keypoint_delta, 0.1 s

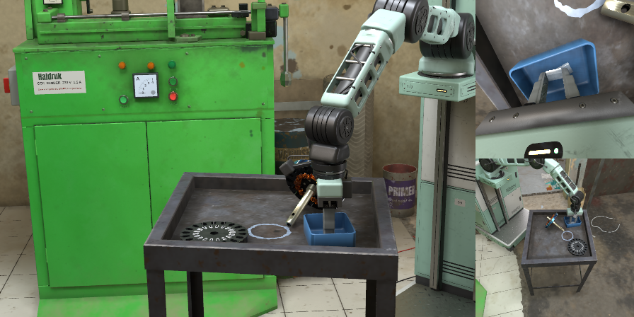R 169 589 1498, 0 100 0, 7 0 100, 28. Camera 610, -1 27 96, 100 2 0

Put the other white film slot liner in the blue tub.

R500500500500500490500500510
